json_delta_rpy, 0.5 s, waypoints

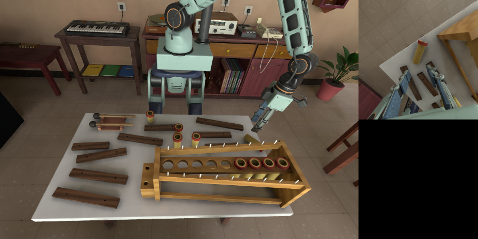R 384 332 865, -4 -14 -99, 96 -29 0, 53. Base. Camera 882 -42 1376, -71 6 -71, 3 100 5

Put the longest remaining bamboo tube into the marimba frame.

{"arm": {"position": {"x": 35.0, "y": 32.6, "z": -29.3}, "rotation": {"roll": -14.4, "pitch": -1.7, "yaw": -30.1}}, "base": {"forward": -0.1, "left": 0.0, "turn_left": 0.0}}
